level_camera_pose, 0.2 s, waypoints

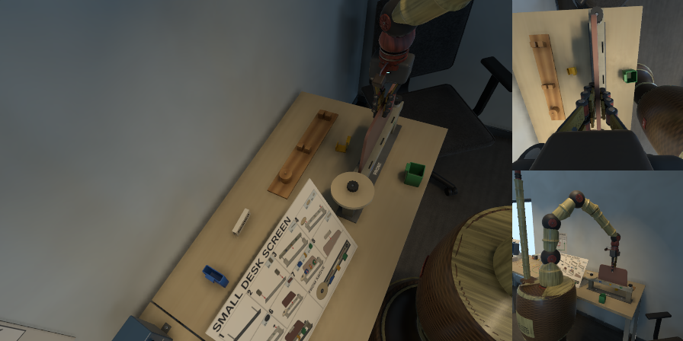R 244 676 658, 0 100 0, 85 0 -53, 8. Base. Camera 929, -14 80 58, 98 18 0
R561669415500600500585500447008 B500500500

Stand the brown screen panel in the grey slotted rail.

R561669414500600500585500447026 B500499500
